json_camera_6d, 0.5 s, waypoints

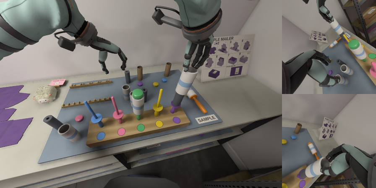R 157 -88 300, 3 67 74, 85 -41 34, 27, tips 13 20 105, 18 59 105, 3 59 105. L -98 -93 359, 0 68 73, -90 32 -30, 48, tips 13 -9 104, 18 -70 105, 3 -70 105. Base. Head 3 36. Camera 1305, -1 -68 -73
{"right": {"position": [0.157, -0.088, 0.300], "rotation": [-0.526, -0.622, 0.580, 0.850, -0.406, 0.336], "gripper": 0.027, "thumb": [0.013, 0.020, 0.105], "index": [0.018, 0.059, 0.105], "middle": [0.003, 0.059, 0.105]}, "left": {"position": [-0.098, -0.093, 0.359], "rotation": [0.437, 0.660, -0.611, -0.900, 0.320, -0.297], "gripper": 0.048, "thumb": [0.013, -0.009, 0.104], "index": [0.018, -0.070, 0.105], "middle": [0.003, -0.070, 0.105]}, "base": [0.000, 0.000, 0.000], "head": [0.045, 0.624]}

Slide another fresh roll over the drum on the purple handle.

{"right": {"position": [0.158, -0.079, 0.309], "rotation": [-0.527, -0.619, 0.583, 0.849, -0.411, 0.331], "gripper": 0.027, "thumb": [0.013, 0.019, 0.105], "index": [0.017, 0.059, 0.105], "middle": [0.003, 0.059, 0.105]}, "left": {"position": [-0.097, -0.094, 0.359], "rotation": [0.429, 0.663, -0.613, -0.903, 0.316, -0.290], "gripper": 0.049, "thumb": [0.013, -0.009, 0.104], "index": [0.018, -0.070, 0.105], "middle": [0.003, -0.070, 0.105]}, "base": [0.000, -0.001, 0.000], "head": [0.045, 0.622]}
